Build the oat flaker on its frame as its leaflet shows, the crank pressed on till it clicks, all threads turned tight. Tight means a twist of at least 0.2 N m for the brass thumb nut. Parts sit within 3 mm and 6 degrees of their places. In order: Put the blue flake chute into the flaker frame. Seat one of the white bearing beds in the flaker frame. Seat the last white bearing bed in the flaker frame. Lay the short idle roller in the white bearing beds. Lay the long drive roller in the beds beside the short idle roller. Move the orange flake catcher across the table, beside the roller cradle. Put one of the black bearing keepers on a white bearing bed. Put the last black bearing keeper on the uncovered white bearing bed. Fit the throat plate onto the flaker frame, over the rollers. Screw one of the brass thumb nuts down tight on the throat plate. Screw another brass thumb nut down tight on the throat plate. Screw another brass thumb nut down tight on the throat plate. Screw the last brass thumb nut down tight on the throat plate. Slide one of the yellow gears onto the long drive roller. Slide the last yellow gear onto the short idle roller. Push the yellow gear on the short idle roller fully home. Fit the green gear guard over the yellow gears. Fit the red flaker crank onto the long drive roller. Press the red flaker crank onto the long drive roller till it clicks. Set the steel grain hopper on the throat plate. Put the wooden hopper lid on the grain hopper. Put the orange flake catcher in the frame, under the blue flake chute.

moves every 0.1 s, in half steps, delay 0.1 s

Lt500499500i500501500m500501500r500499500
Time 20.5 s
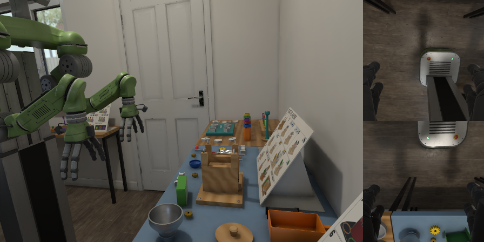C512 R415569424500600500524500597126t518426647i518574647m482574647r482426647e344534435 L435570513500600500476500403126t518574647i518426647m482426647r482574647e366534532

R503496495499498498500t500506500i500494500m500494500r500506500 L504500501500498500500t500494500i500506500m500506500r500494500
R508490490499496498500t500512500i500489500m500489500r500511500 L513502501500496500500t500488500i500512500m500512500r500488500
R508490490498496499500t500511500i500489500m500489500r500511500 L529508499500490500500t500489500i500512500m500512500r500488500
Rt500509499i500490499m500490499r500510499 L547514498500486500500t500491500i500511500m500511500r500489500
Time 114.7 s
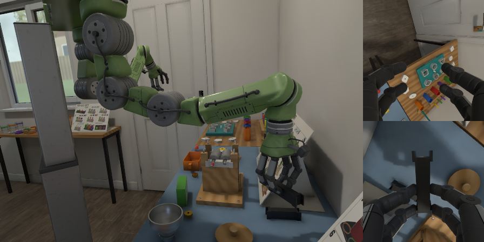C512 R560579389500600500406500467013t518486645i518515645m482517646r482483646e487525415 L467519618532581550545441567051t519534646i518467647m482466646r482534646e417523541

R498478501e498472501 L498478499e497474497
Rt500522489i500468482m500463478e499482502 Le497486497
hold
hold
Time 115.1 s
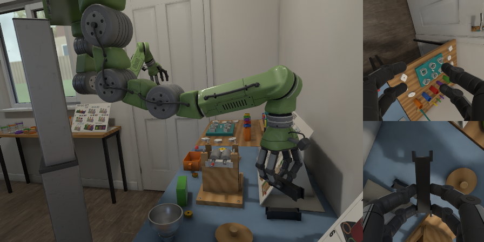C512 R560575389500600500405500467013t518486645i518515645m482517646r482483646e487520415 L467516618532581550545441567051t519534646i518467647m482466646r482534646e416518540

hold
hold
R496484501499502498500
R497466503499504498500
R496438507500506500500
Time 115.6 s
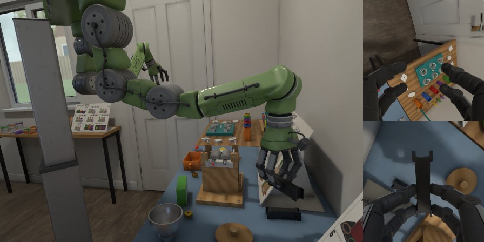C512 R560575389500600500405500468013t518486645i518515645m482517646r482483646e487520415 L467516618532581550545441567051t519534646i518467647m482466646r482534646e416518540

R495414512501510502500
R493398520500516500500
R489398530500524500500
R486416547502540501500
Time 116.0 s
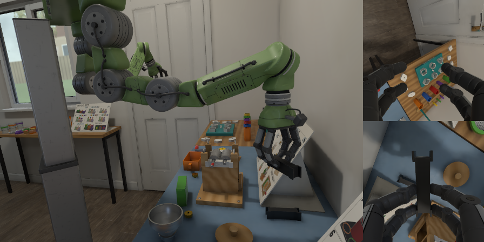C512 R559559392501600500403501475013t518486645i518515645m482517646r482483646e487513416 L467516617532581550545441567051t519534646i518467647m482466646r482534646e416518540

R481442563502554501500e490470523
R478468580501566502500e478480533 Le499498498
R474486592501574502500e474498536
R472498596501580502500e472512534
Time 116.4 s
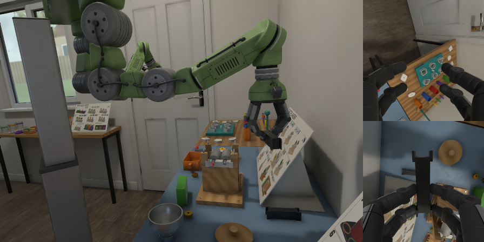C512 R556546404501600500401501510013t518486645i518515645m482517646r482483646e483507420 L467515618532581550545441567051t519534646i518467647m482466646r482534646e416518540

R474500598502582501500e476512533
R474498598502582501500e477508531
R472498596502582501500e479506530
R472498596502582501500r500538477e482508527
